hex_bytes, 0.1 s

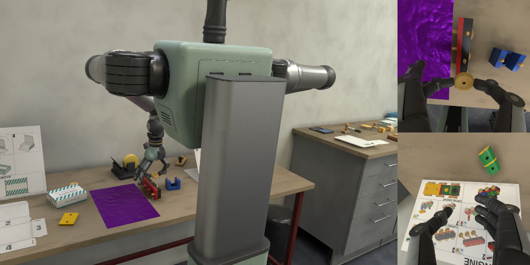R 234 478 1429, -1 91 41, -85 21 -49, 44, tips 0 -32 145, 23 29 146, 0 30 146, -23 29 146. L -155 576 1250, 0 100 0, 84 0 54, 31, tips 0 26 128, 23 -79 145, 0 -23 129, -23 -78 145. Base. Camera 669, 2 28 96, 100 -7 0

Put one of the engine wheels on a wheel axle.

800800800800800800A758008008008008008008008008008008008008187F3809800800800DE5800800800800800800800800800800800800800800800
